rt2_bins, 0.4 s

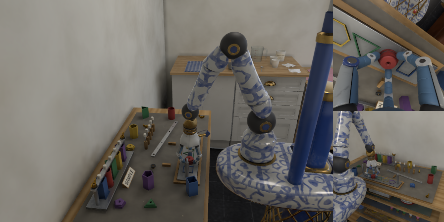R 355 -8 925, 1 -2 -100, -1 100 -2, 42, tips 0 -29 146, 25 14 147, -26 14 146. Base. Camera 253 993 1681, 18 -88 -45, -98 -18 -4

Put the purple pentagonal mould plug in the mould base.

0 128 128 128 128 128 128 163 128 125 128 131 130 128 125 130 128 128 128 128
